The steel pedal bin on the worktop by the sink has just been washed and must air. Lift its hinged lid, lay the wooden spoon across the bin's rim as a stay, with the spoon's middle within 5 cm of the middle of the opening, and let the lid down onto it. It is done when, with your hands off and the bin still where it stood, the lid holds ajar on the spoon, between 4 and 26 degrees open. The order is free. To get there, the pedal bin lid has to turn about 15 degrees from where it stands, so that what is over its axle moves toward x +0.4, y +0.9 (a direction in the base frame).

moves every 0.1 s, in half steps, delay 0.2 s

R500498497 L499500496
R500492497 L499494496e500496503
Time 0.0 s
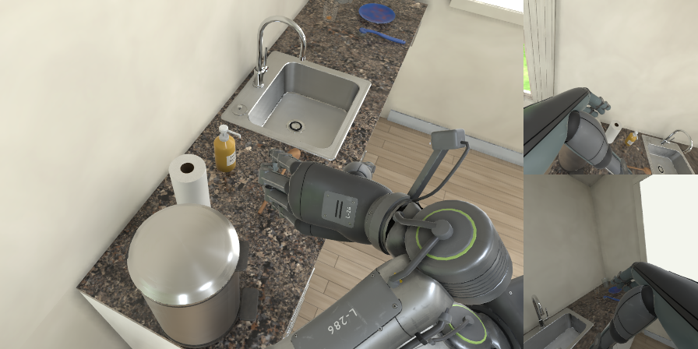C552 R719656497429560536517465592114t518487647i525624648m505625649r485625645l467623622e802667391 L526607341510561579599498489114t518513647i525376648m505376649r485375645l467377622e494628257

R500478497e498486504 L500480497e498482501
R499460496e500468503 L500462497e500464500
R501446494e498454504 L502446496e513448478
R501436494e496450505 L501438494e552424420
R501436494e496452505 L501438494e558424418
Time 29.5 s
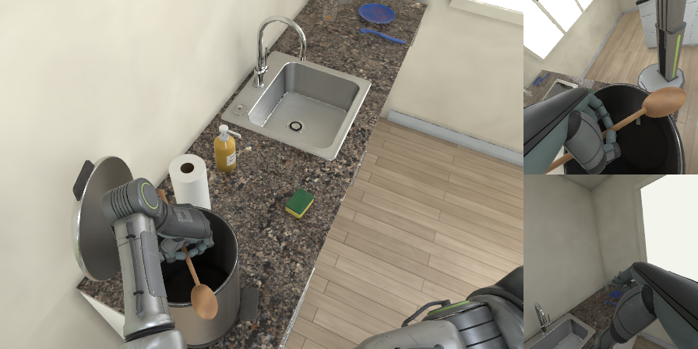C552 R719637497429560536517465592114t518487647i525624648m505625649r485625645l467623622e802649391 L466702349481598490414479454000t521457627i523435629m508446575r488449567l474450561e480657269

Lt501496499i501506497
Lt500499500i500501500
Lt500501500i500499500
hold
Lt500501499i500499499
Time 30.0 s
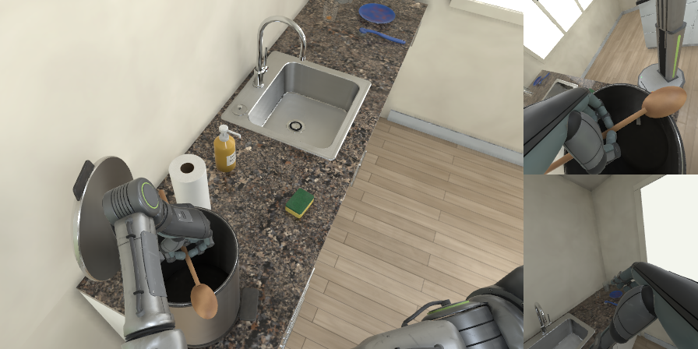C552 R719638497429560536517465592114t518487647i525624648m505625649r485625645l467623622e802649391 L466702349481598490414479454000t521458628i523435630m508446575r488449567l474450561e480657270

Lt500502500i499496500m500501503r500501502l500501502
Lt500506500i499492500m500501506r500503504l501502504
Lt499508501i498490500m500500507r500502507l501503505
Lt499505500m500500507r500501505l501502506
Lt500501500m500501506
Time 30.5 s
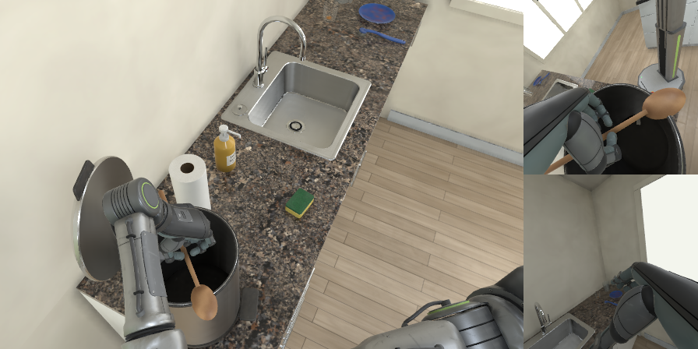C552 R719638497429560536517465592114t518487647i525624648m505625649r485625645l467623622e802649391 L466702349481598490414479454007t521463628i522428629m508447580r488451570l474452564e480657270

L502490496t500499500m500501505r500500502l500499503
L502470496m500500502r500500502l500500502
L500448500501498502500m500500502r500500502l500500502
L498436507502494506500r500500502
L492434516503488510500r500500502l501500501
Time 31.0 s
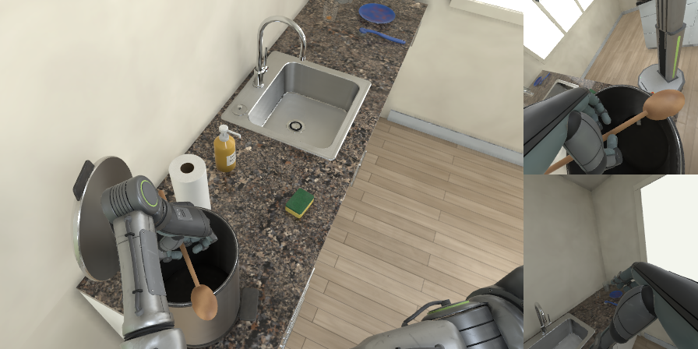C552 R719638497429560536517465592114t518487647i525624648m505625649r485625645l467623622e802649391 L465699349481598490414479454012t521465628i521423629m508448587r488452576l474453570e480656270

L485438529503482518500r500500502
L481448535506476521500r500501502
L483458533507476522500
L485470524506482518500
L493482510
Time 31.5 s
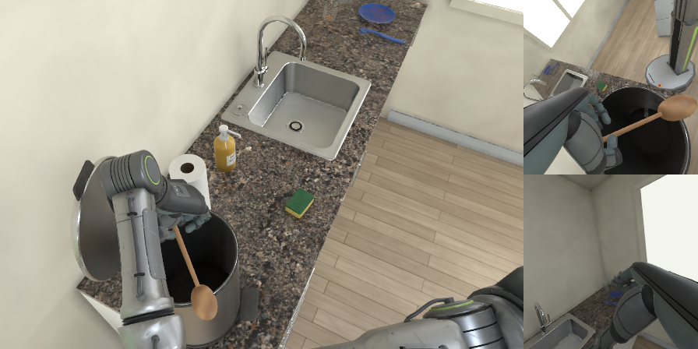C552 R719638497429560536517465592114t518487647i525624648m505625649r485625645l467623622e802649391 L462686355472595490423471443012t521465628i521423629m508448588r488452579l475454571e480650273

hold
hold
hold
hold
hold
L502498496
